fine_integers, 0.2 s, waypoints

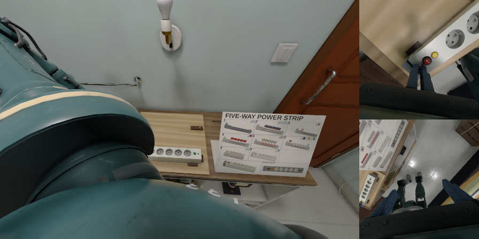R 367 -196 437, 0 0 -100, 0 -100 0, 110. L 124 462 75, 0 0 -100, -17 -99 0, 8. Base. Head 47 45. Camera 84 60 601, 48 52 -70, 73 -68 0
36704,-19585,43713,-31411,3,5,11000,12442,46229,7484,-31303,2635,-38,793,0,0,0,8244,7783

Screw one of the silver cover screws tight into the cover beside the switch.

36755,-19562,43702,-31414,-1,5,11000,12575,46595,7483,-29613,10533,-52,0,-4,1,-1,8238,7780
